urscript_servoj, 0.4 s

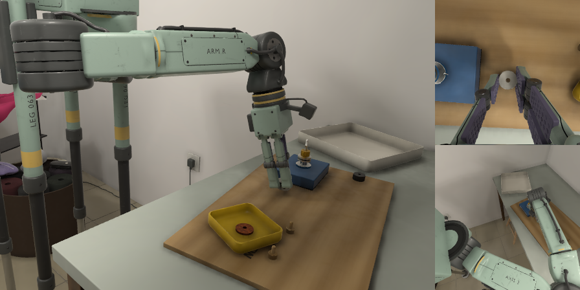R joints 55 97 -84 129 83 -83 -113, 663 73 47, 30 4 -95, 14 -99 0, 25. Torso joints 590. Base. Camera 917 -552 348, -52 78 -35, 82 58 7
servoj([0.9660, 1.6932, -1.4726, 2.2549, 1.4442, -1.4470, -1.9662])
rq_move(201)
set_torso([0.590])
set_base([0.000, 0.000, 0.0000])

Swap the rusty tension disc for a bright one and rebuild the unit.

servoj([0.9512, 1.7824, -1.3176, 2.1991, 1.6119, -1.5190, -1.9952])
rq_move(224)
set_torso([0.591])
